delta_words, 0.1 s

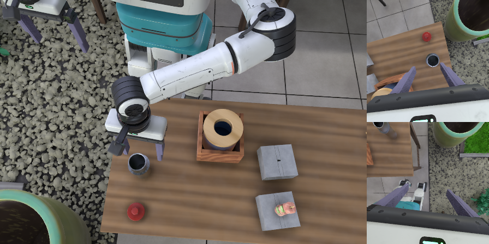R -334 634 492, 0 100 0, -97 0 23, 128. L -107 733 209, -2 99 -14, -98 0 19, 82. Base. Camera 1770, 0 93 37, 100 0 0

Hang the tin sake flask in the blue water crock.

R right 0 tipaway 0 L left 22 down 17 near 10 cw 2 B500500500
